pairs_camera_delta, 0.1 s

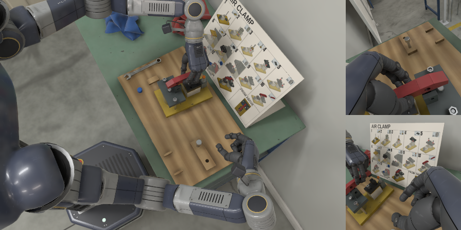R 149 79 817, -55 -25 80, 68 -69 26, 11, tips 16 29 124, 15 66 125, 6 44 74, -10 40 66, -21 39 60. L 45 -137 1009, -28 47 84, -45 -83 32, 14, tips 15 -33 124, 25 -61 125, 7 -62 125, -10 -43 56, -22 -42 51. Base. Camera 1049, -2 -37 -93

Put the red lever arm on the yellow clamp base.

R: position x=+0 y=+0 z=+0 rotation rx=+0.0 ry=+0.1 rz=-0.1 grip=-1 thumb thumb_x=+0 thumb_y=+0 thumb_z=+0 index index_x=-1 index_y=+0 index_z=+0 middle middle_x=+0 middle_y=+0 middle_z=+0 ring ring_x=+0 ring_y=+0 ring_z=+0 little little_x=+0 little_y=+0 little_z=-1 | L: position x=+0 y=+3 z=+6 rotation rx=+0.0 ry=-0.2 rz=-0.2 grip=-14 thumb thumb_x=+4 thumb_y=-28 thumb_z=-12 index index_x=-3 index_y=+15 index_z=-6 middle middle_x=-1 middle_y=+13 middle_z=-6 ring ring_x=+0 ring_y=+1 ring_z=+0 little little_x=+0 little_y=+0 little_z=+0 | base forward=+0 left=+0 turn_left=+0.0
